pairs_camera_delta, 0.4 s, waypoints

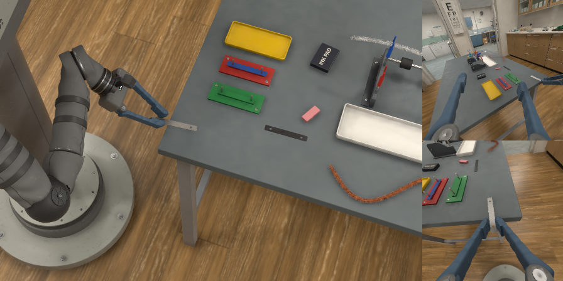R -130 -56 1671, 73 48 49, -25 85 -46, 13. L -66 -493 1634, 70 71 -10, -71 70 0, 124. Camera 2265, 1 -47 -88

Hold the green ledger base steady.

R: position x=+11 y=-15 z=-26 rotation rx=+0.0 ry=-0.1 rz=+0.0 grip=-13
